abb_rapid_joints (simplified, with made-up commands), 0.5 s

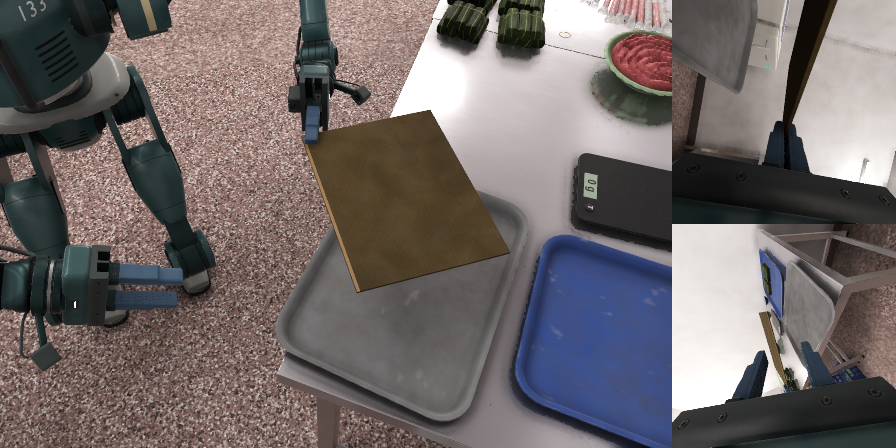R joints 76 21 -73 82 -76 34 -123, 561 112 202, 24 91 -34, -4 -34 -94, 45. L joints 38 115 -86 125 -115 -50 99, 364 390 162, 89 -45 2, -2 0 100, 3. Torso joints 266. Camera 943 154 833, -51 25 -83, 42 91 2
T_ROB_R: MoveAbsJ [76.1,20.6,-73.0,82.3,-75.6,33.8,-123.0], v10, fine, tool0;
T_ROB_R: g_MoveTo 44.7;
T_ROB_L: MoveAbsJ [38.0,115.2,-86.0,125.4,-114.8,-49.7,99.4], v10, fine, tool0;
T_ROB_L: g_MoveTo 3.2;
Set_torso [266.3];

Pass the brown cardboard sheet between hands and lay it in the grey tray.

T_ROB_R: MoveAbsJ [59.4,11.2,-57.6,73.3,-65.9,26.7,-148.6], v150, fine, tool0;
T_ROB_L: MoveAbsJ [32.1,108.6,-65.7,118.5,-136.4,-46.7,125.2], v200, fine, tool0;
T_ROB_L: g_MoveTo 0.0;
